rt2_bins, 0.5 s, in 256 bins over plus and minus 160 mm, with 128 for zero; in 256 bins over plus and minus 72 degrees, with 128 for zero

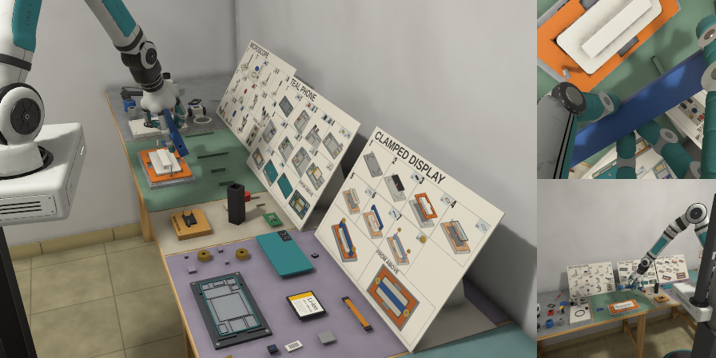R 363 450 169, 25 36 -90, 94 12 31, 21, tips 0 -23 146, 89 -29 145, 10 13 146, -10 13 145, -89 -29 145. Base. Camera 369 -1043 747, 16 88 -46, 98 -18 -1

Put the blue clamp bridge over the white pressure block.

0 107 176 84 95 154 124 245 128 128 128 128 128 128 128 128 128 128 128 128 128 128 128 128 128 128
